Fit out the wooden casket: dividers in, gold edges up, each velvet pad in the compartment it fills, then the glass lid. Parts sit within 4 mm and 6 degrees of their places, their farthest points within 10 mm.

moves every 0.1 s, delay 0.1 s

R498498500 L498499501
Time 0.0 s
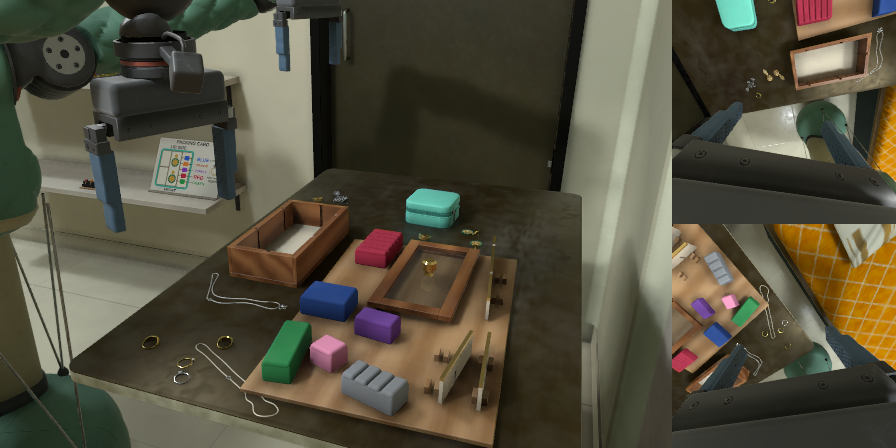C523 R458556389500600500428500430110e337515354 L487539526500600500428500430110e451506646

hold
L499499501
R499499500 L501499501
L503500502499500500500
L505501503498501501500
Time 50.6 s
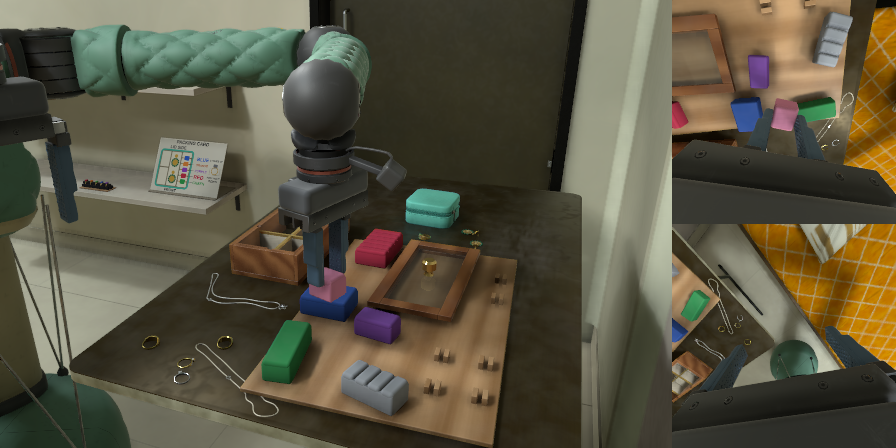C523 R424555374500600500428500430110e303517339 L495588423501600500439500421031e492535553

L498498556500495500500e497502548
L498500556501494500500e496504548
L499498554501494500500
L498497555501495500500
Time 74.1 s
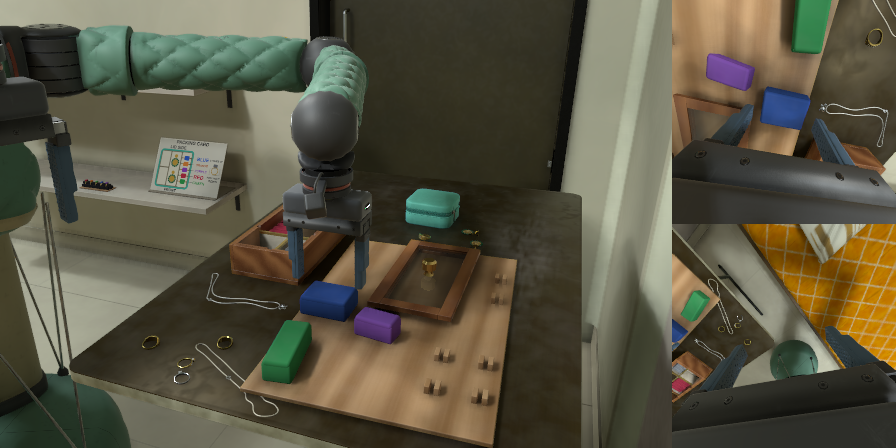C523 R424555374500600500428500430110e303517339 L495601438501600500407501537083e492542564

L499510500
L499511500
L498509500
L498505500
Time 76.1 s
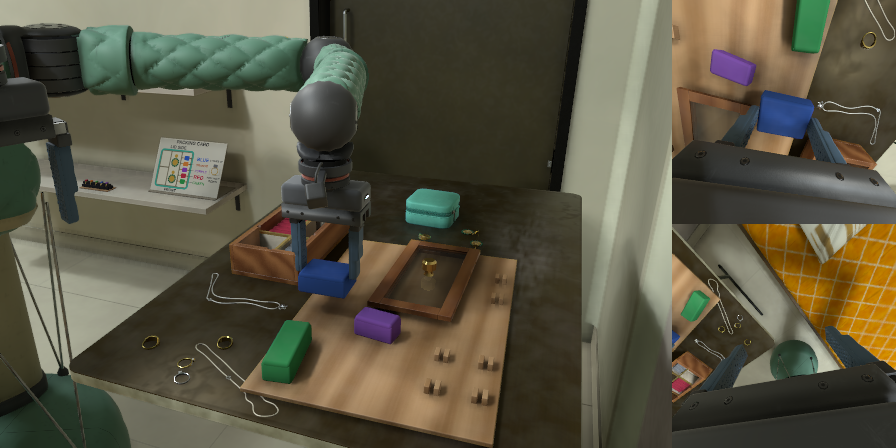C523 R424555374500600500428500430110e303516339 L494596439500600500405500532068e492540566

L478486529501467501500e498499520
L478490529500465501500
L476498531500464500500
L477496531500463500500
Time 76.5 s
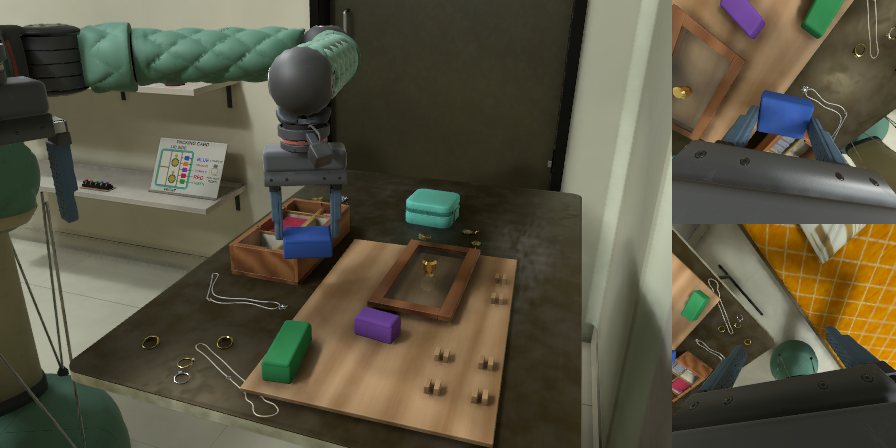C523 R424556374500600500428500430110e303517339 L486589450500600500401500487068e490537577

L477498531500463501500
L476499531500463501500e494499524
L477500531501464500500
L478501530501464500500
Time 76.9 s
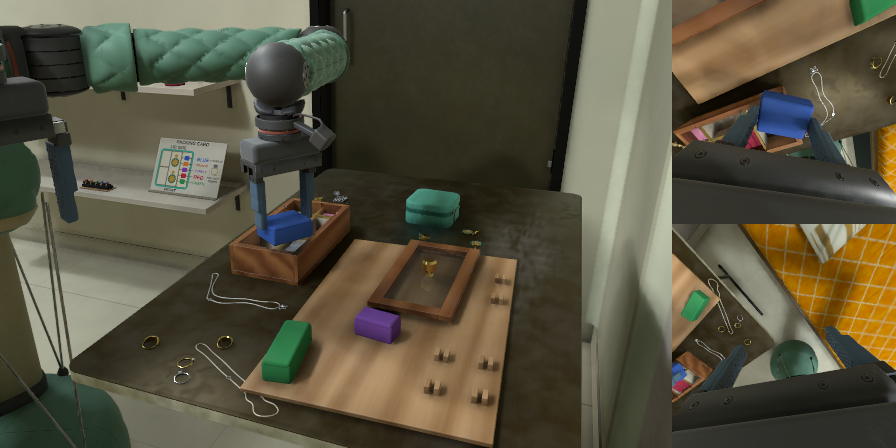C523 R424555374500600500428500430110e303516339 L477588463500600499422500437068e488537590

L480505526500468500500
L483508521500475500500
L489510513500485501500
L495508505500494501500
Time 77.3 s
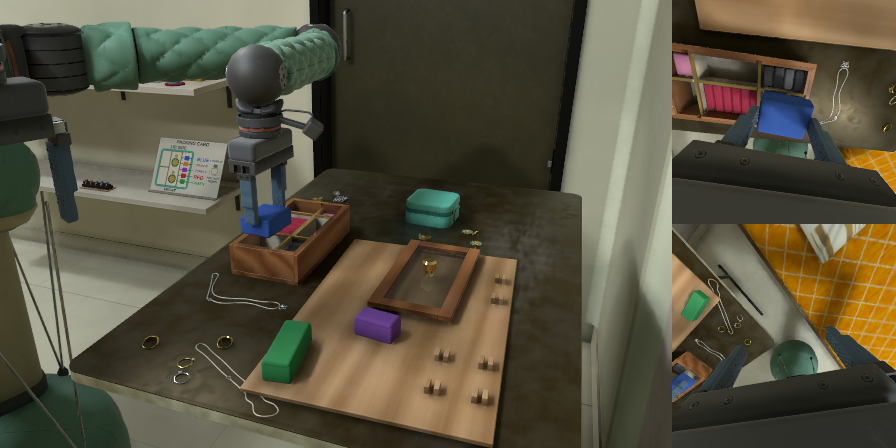C523 R424555374500600500428500430110e303516339 L468591476500600500460500408068e484539601

L498504501500498500500
hold
hold
hold
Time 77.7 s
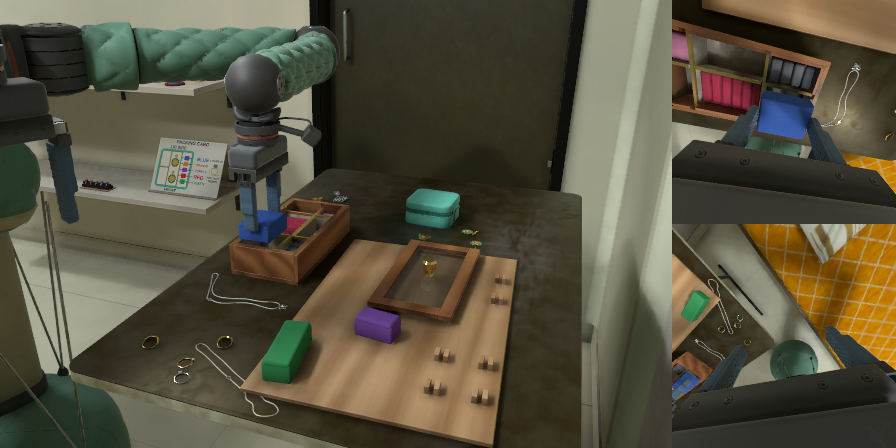C523 R424555374500600500428500430110e303516339 L468593476500600500464500407068e484539601

L499499500
L499501500
L499502500
L499503500
L499504500
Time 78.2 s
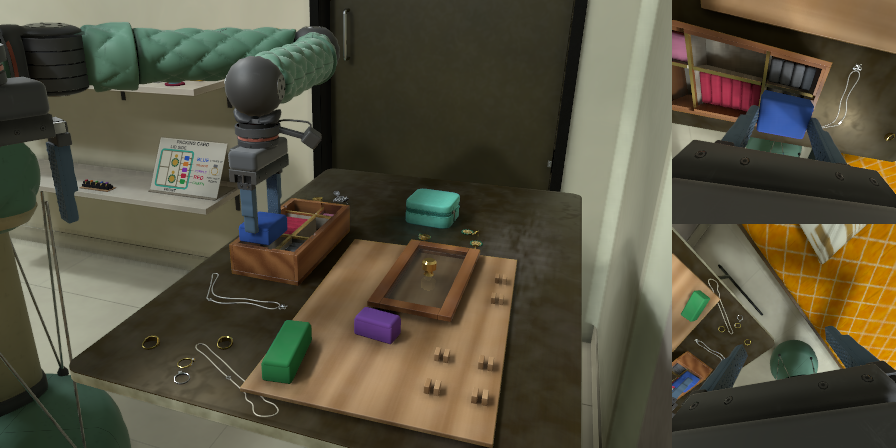C523 R424555374500600500428500430110e303516339 L468595476500600500463500407068e484539601

L499504500
L498503500
L498503500
L499504500
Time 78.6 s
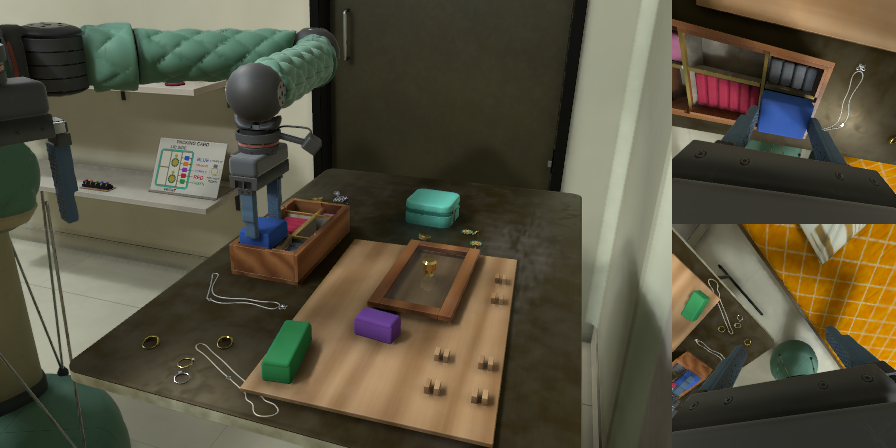C523 R424555374500600500428500430110e303516339 L468597476500600500463500407068e484540601

L499504500
L499503500500500500508
L499503500
L499502500501500500510
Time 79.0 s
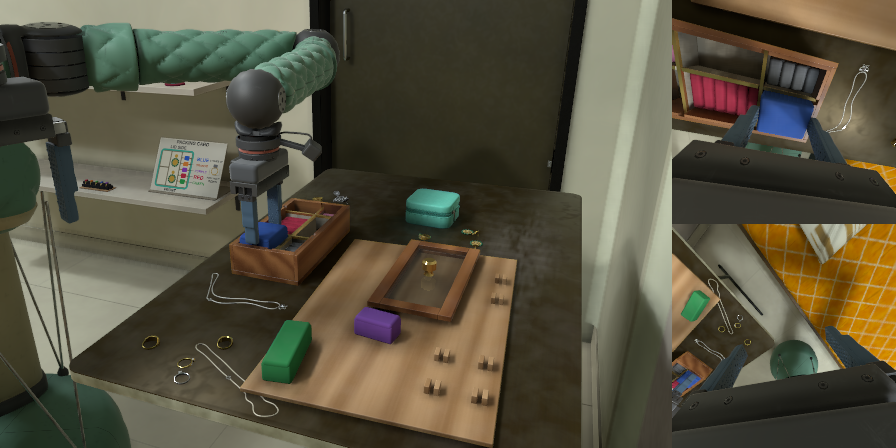C523 R424555374500600500428500430110e303516339 L468599476500600500463500407069e484541601

L499500500501500499509
hold
hold
hold
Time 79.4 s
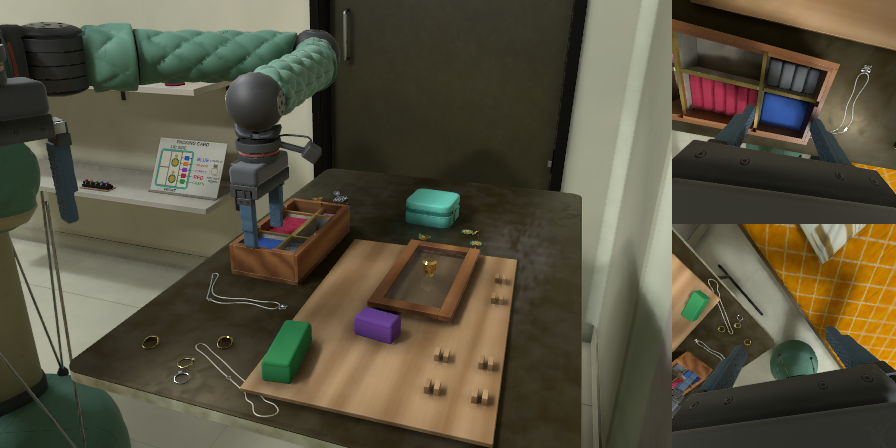C523 R424555374500600500428500430110e303516339 L468600476501600501463501407078e484541601

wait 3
L499491496499500500532
L501484489e505496485
L505483473500498500500e511495468
L508486457500497500500e515498452
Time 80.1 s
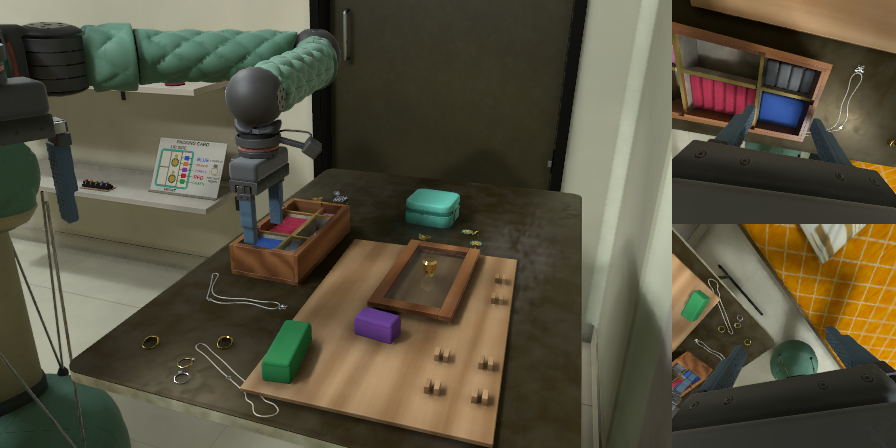C523 R424555374500600500428500430110e303516339 L468597474500600500463500407082e485540599

L510492448500497500500e516501444
L511496446500497500500e513503441
L511498444500496500500e511504439
L511497444499496499500e508502440
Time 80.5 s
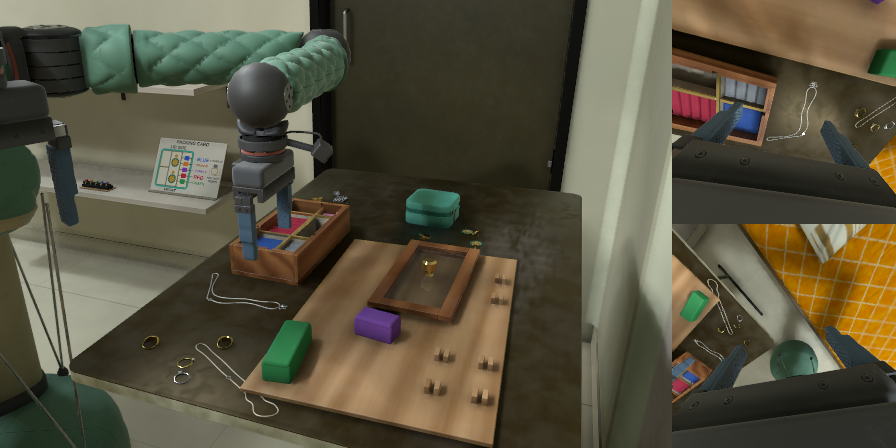C523 R424555373500600500428500430110e303516339 L474594451499600501468501405110e491539572

L510499445499496499500e506503442
Re505504501 L511498445499497499500e503502442
L511500445500497499500e500505441
Re505500500 L511501446499496499500e499503443
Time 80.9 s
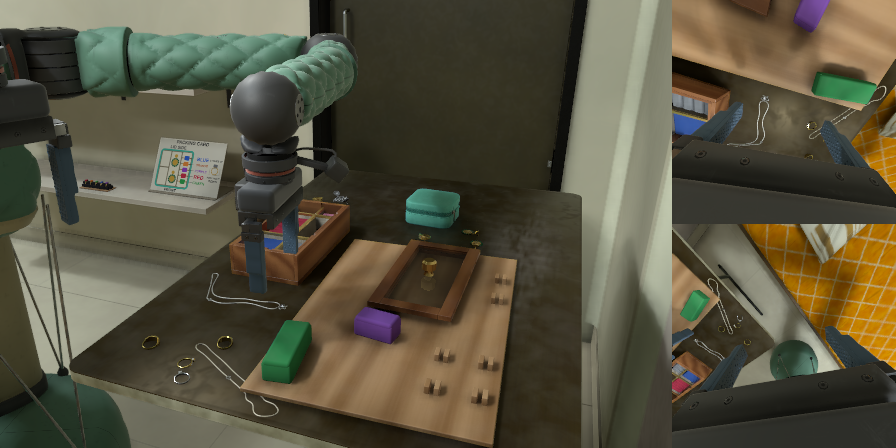C523 R424556374500600500428500430110e303517339 L478594430500600500473500404110e492540555

L509510453499497500500e496509448
L507514464500498500500e496511460
L504512479
L501511493499499499500
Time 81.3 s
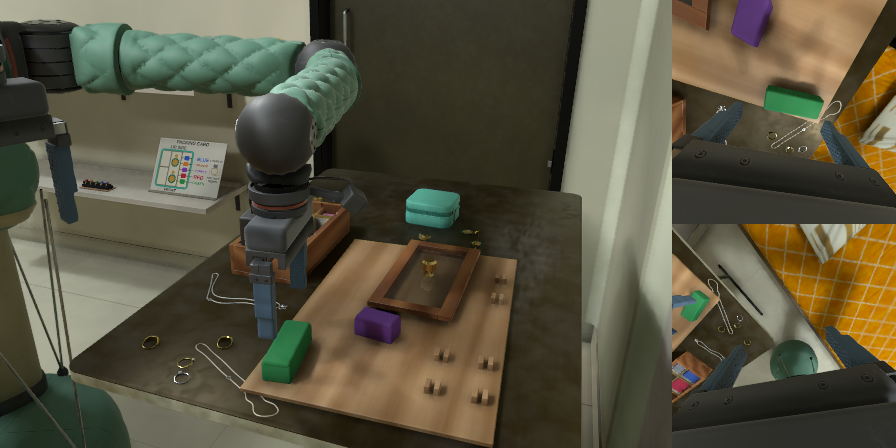C523 R424555373500600500428500430110e303516339 L482597409499600501477500403110e491541536

L500503499
L499501501
hold
hold
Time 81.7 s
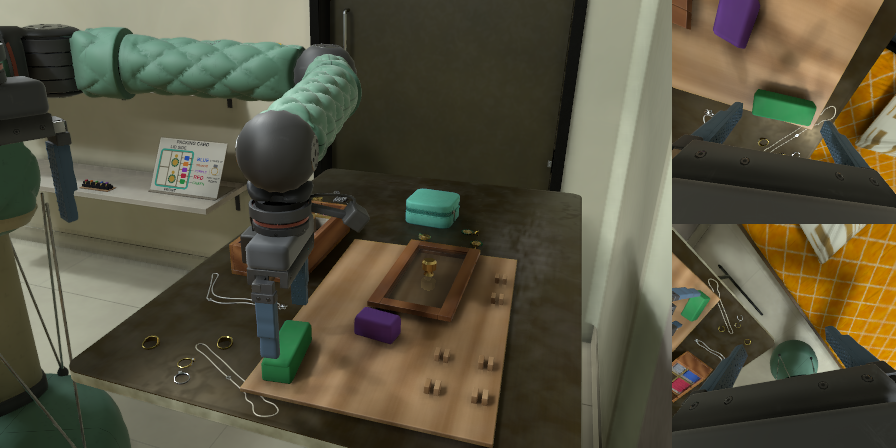C523 R424555374500600500428500430110e303517339 L482601407500600500478500402110e491542534

hold
hold
hold
L499498501
hold
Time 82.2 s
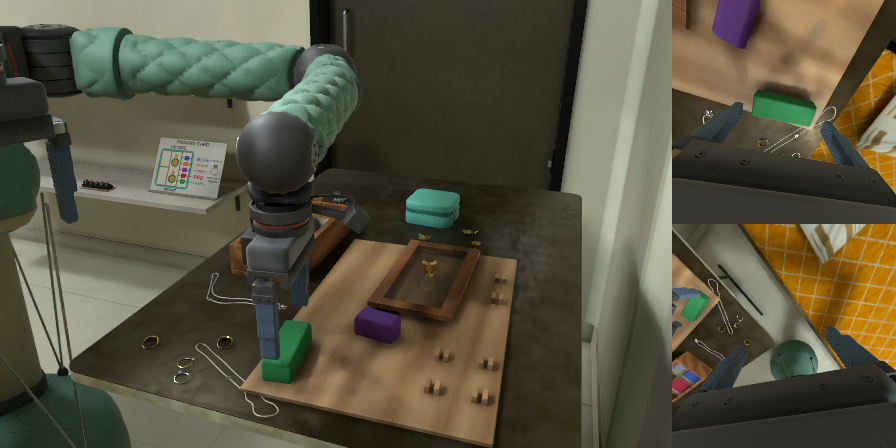C523 R424555374500600500428500430110e303517339 L482601407500600500478500402110e491542534

hold
hold
L499505500
L499511500
L499512500
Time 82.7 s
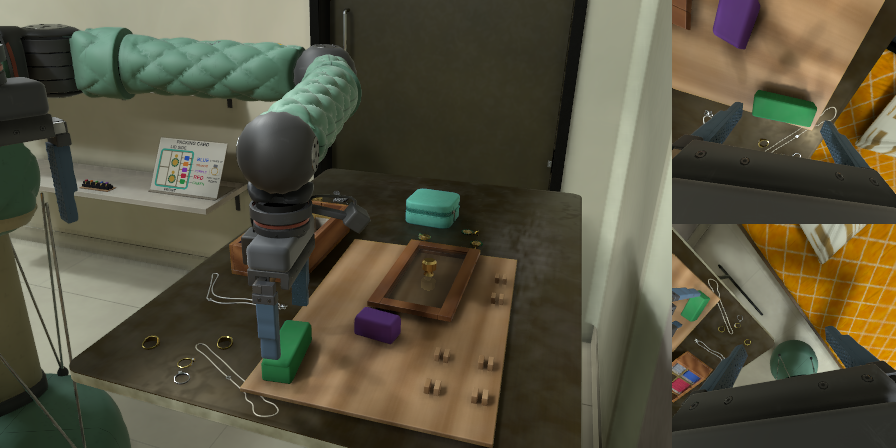C523 R424555374500600500428500430110e303517339 L483602408500600500478500402110e491543534

L499510500
hold
L498500501
hold
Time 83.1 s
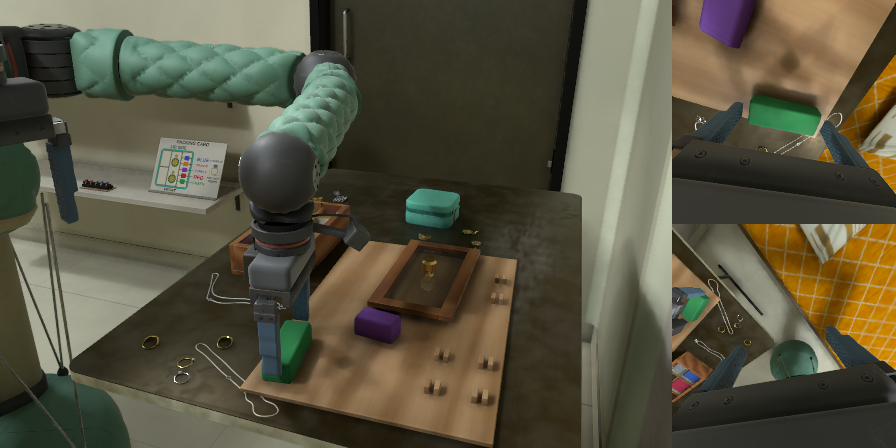C523 R424555374500600500428500430110e303517339 L483606407500600500478500402110e491545534

L499498500500500500477
hold
hold
hold
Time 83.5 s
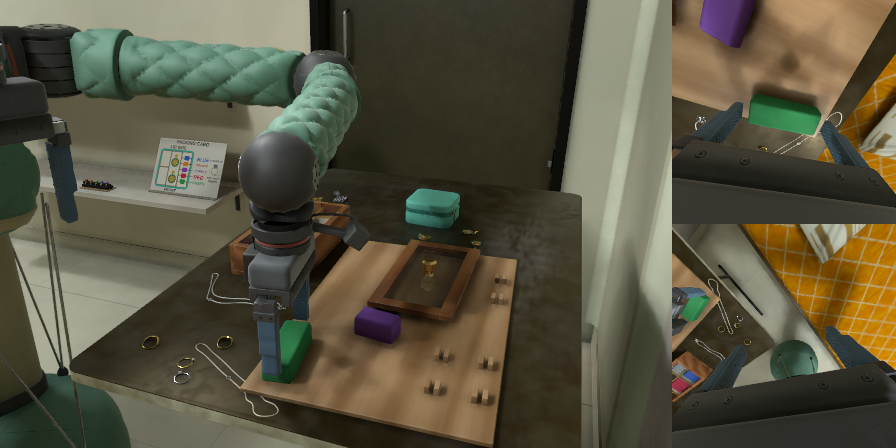C523 R424555374500600500428500430110e303517339 L483606408500600500478500402100e491545534

hold
hold
hold
hold
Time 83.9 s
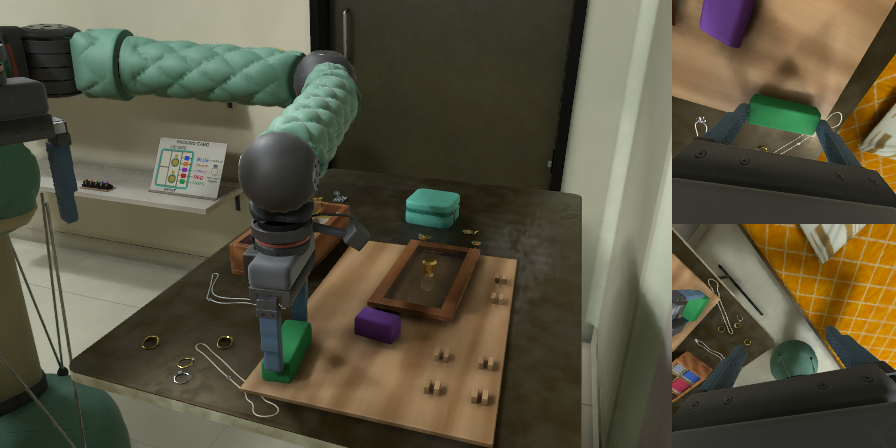C523 R424555374500600500428500430110e303517339 L483606408500600500478500402095e491545534

hold
hold
hold
hold
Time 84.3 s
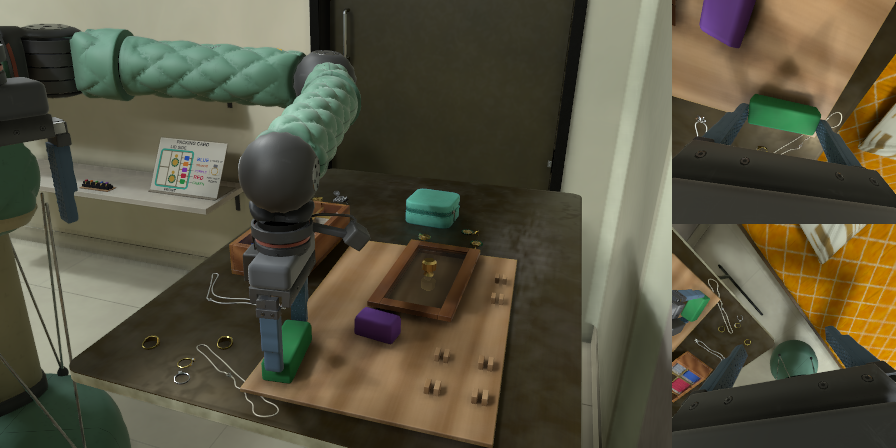C523 R424555374500600500428500430110e303517339 L483606408500600500478500402095e491545534

hold
hold
hold
hold
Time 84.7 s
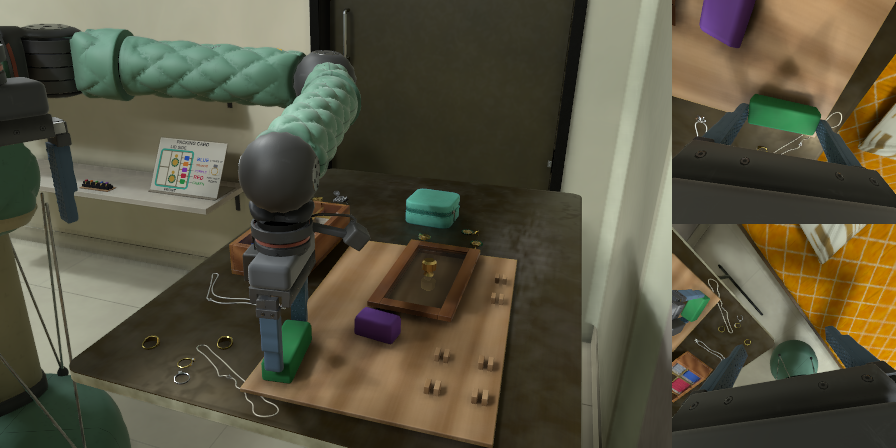C523 R424555374500600500428500430110e303517339 L483606408500600500478500402095e491545534

hold
hold
hold
hold
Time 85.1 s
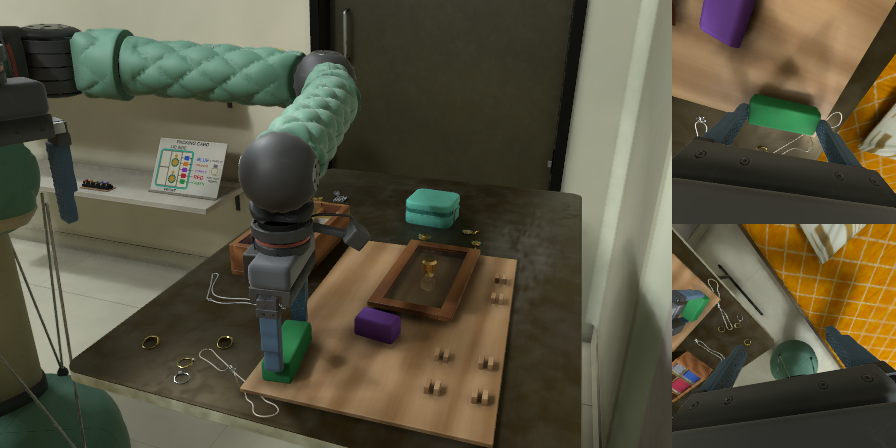C523 R424555374500600500428500430110e303517339 L483606408500600500478500402095e491545534

hold
hold
hold
hold
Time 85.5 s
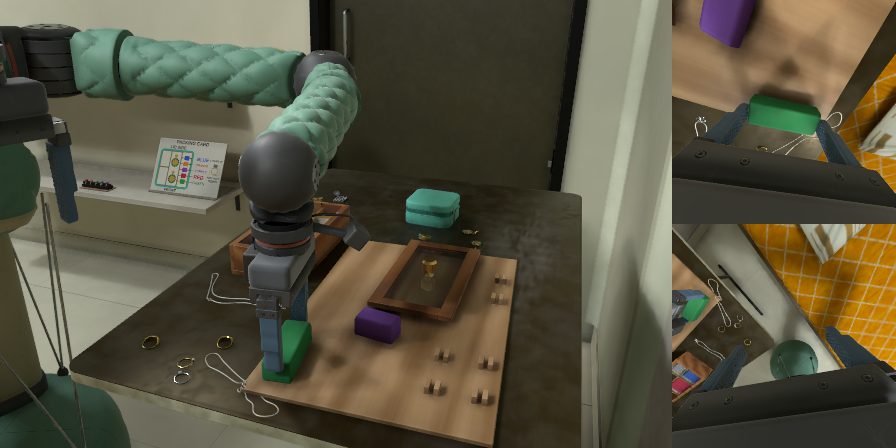C523 R424555374500600500428500430110e303517339 L483606408500600500478500402095e491545534

hold
L499497500
L499489501
L499479502
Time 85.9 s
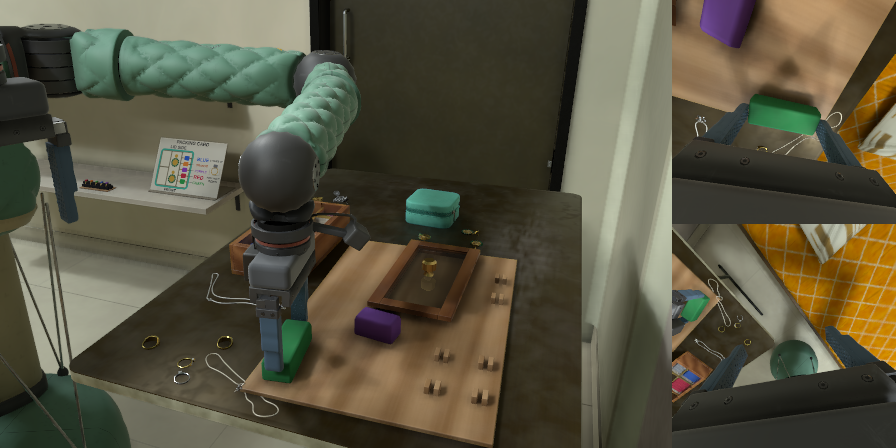C523 R424555374500600500428500430110e303517339 L483605408500600500478500402095e491545534

L499467506e500489498
Re504501500 L499461514e501484506
L501465530500502500500
L502477545500503500500
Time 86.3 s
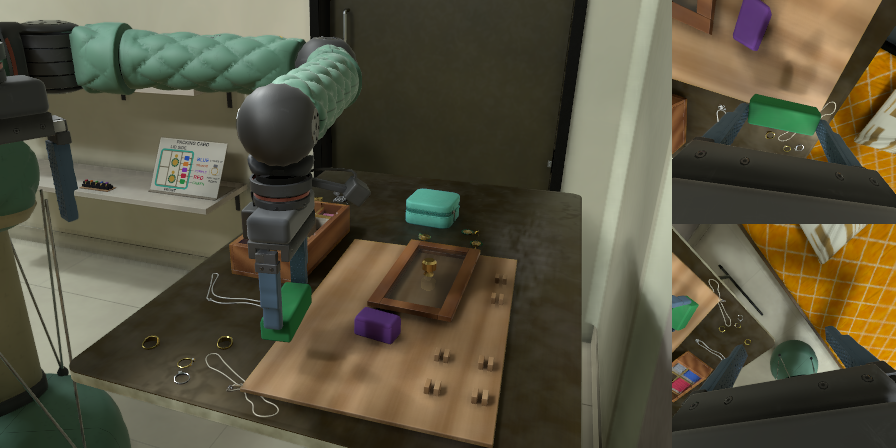C523 R424555374500600500428500430110e303516339 L483592412500600500478500403095e491539537

L503486554500503500500
L502494557501503500500
L502498558501503500500e498501551
L502499558501503500500e496499552
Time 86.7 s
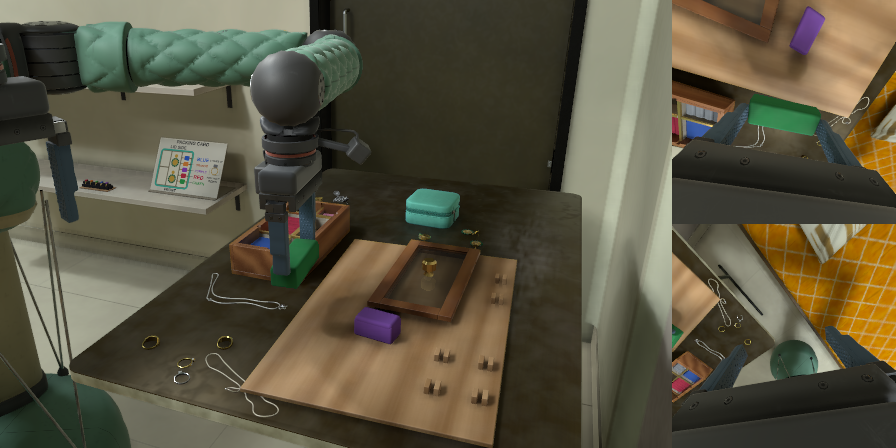C523 R424555374500600500428500430110e303516339 L484588434501600500473500404095e492538558

L502499557501503501500
L502498558500503501500
L503498557500503500500
L503499558501503500500
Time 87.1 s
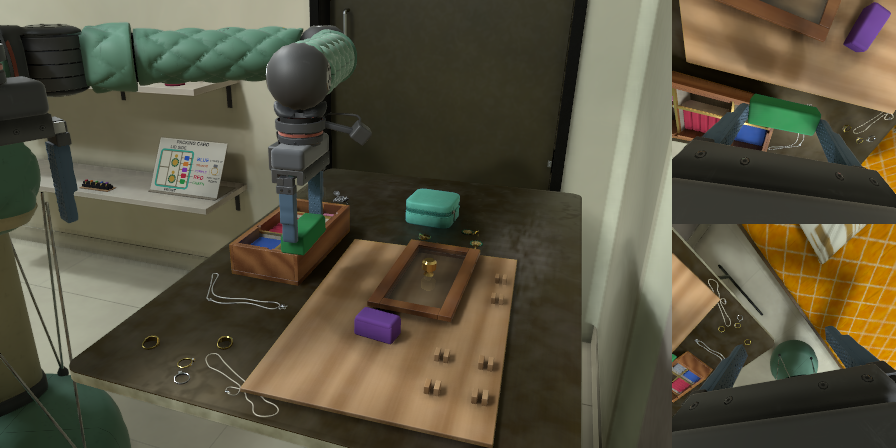C523 R424555374500600500428500430110e303517339 L486588459500600499469499405095e489537583

L502499556501503500500
L502500555500503500500e481500549
L502504550500502500500e481499544
L501508542501502500500
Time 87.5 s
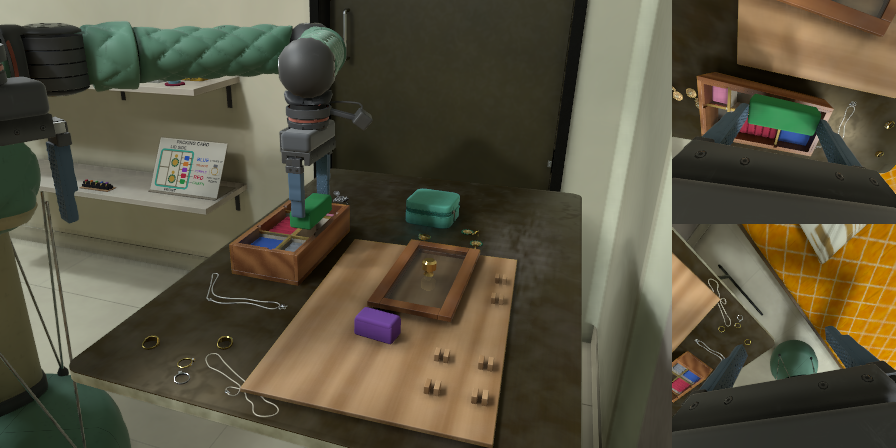C523 R424555374500600500428500430110e303517339 L488589483500600499464500407095e482538607

L500510525
L500509511
L499504502500500500500
L499501500
